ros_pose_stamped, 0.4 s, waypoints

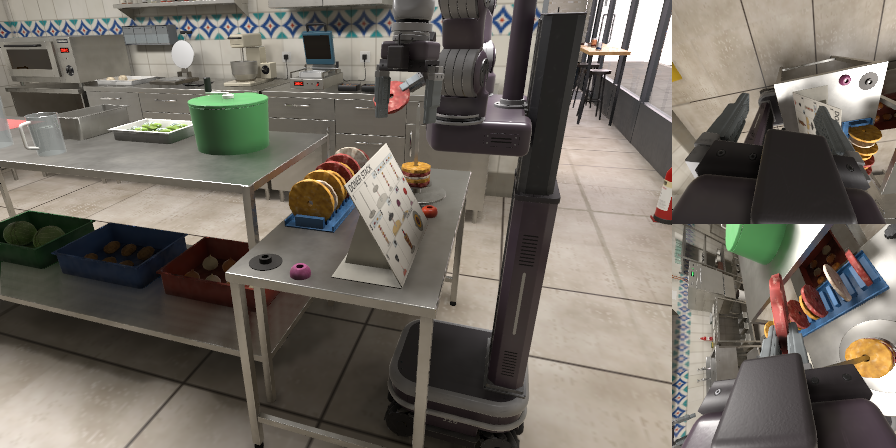R 305 -352 1096, 80 34 -50, -12 -72 -69, 15. L 126 477 1169, 2 10 -99, 93 -36 -1, 94. Base. Camera -49 1300 1328, 33 -85 -41, -94 -35 -3
right_pose: {position: {x: 0.3053, y: -0.3523, z: 1.0957}, orientation: {x: -0.838, y: 0.218, z: -0.395, w: 0.307}}
right_gripper: {position: 0.0146}
left_pose: {position: {x: 0.1257, y: 0.4770, z: 1.1689}, orientation: {x: -0.825, y: -0.562, z: -0.038, w: 0.034}}
left_gripper: {position: 0.0940}
base: {forward: 0.0000, left: 0.0000, turn_left: 0.000}

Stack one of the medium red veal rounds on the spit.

right_pose: {position: {x: 0.2364, y: -0.3636, z: 1.0982}, orientation: {x: -0.700, y: 0.349, z: -0.400, w: 0.477}}
right_gripper: {position: 0.0000}
left_pose: {position: {x: 0.1251, y: 0.4770, z: 1.1689}, orientation: {x: -0.825, y: -0.562, z: -0.038, w: 0.035}}
base: {forward: 0.0001, left: -0.0001, turn_left: 0.000}
